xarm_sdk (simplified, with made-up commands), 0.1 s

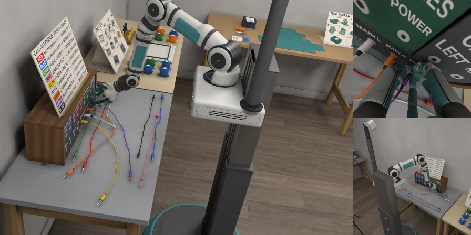R 650 -208 75, 75 2 -67, -19 -95 -24, 7, tips 0 -10 146, 11 -3 146, 5 8 146, -7 13 147, -12 -7 147. Camera 221 1493 1169, 0 -84 -55, -99 -8 13
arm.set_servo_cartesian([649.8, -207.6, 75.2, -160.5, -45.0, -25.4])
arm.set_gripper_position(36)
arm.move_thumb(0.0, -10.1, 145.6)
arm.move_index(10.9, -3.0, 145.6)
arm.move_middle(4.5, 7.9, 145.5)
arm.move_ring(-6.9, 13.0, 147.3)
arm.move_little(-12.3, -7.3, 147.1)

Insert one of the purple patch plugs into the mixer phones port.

arm.set_servo_cartesian([651.8, -208.0, 74.4, -160.6, -45.4, -24.8])
arm.set_gripper_position(0)
arm.move_thumb(0.0, -9.2, 145.3)
arm.move_index(8.9, -2.0, 144.5)
arm.move_middle(3.1, 6.4, 144.5)
arm.move_ring(-5.1, 5.8, 144.6)
arm.move_little(-7.4, -2.6, 144.3)
